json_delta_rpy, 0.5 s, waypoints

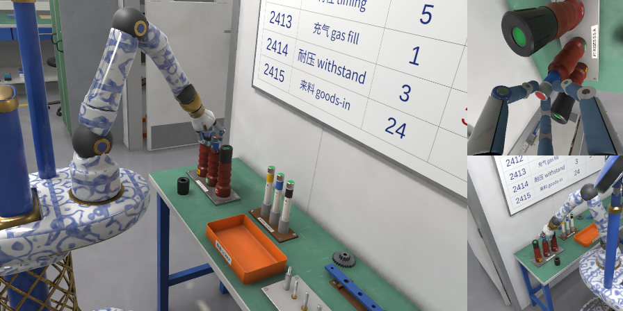R 538 164 214, 58 13 -81, -59 75 -30, 23, tips 0 -21 146, 18 11 146, -15 10 146. Base. Camera -131 -1100 835, 46 77 -43, 87 -48 8

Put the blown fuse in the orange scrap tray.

{"arm": {"position": {"x": 1.7, "y": -0.5, "z": 96.9}, "rotation": {"roll": 0.1, "pitch": -0.5, "yaw": 0.0}, "grip": 0.06, "thumb": {"thumb_x": 0.0, "thumb_y": 16.0, "thumb_z": -7.0}, "index": {"index_x": -21.0, "index_y": -12.0, "index_z": -11.0}, "middle": {"middle_x": 18.0, "middle_y": -12.1, "middle_z": -11.0}}, "base": {"forward": 0.1, "left": -0.1, "turn_left": 0.0}}
